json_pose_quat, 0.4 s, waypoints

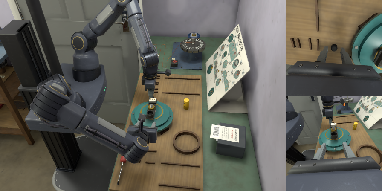R 454 -254 142, 1 91 -42, 100 -1 0, 52. L 434 45 40, 0 0 -100, 0 -100 0, 40. Base. Camera 605 -986 958, -15 74 -66, 99 15 -6
{"right": {"position": [0.454, -0.254, 0.142], "rotation": [0.378, -0.599, -0.593, -0.383], "gripper": 0.052}, "left": {"position": [0.434, 0.045, 0.040], "rotation": [0.002, -1.000, 0.002, 0.001], "gripper": 0.040}, "base": [0.000, 0.000, 0.000]}

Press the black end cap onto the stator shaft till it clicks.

{"right": {"position": [0.454, -0.255, 0.142]}, "left": {"position": [0.434, 0.045, 0.025], "rotation": [0.000, -1.000, 0.004, 0.001]}}
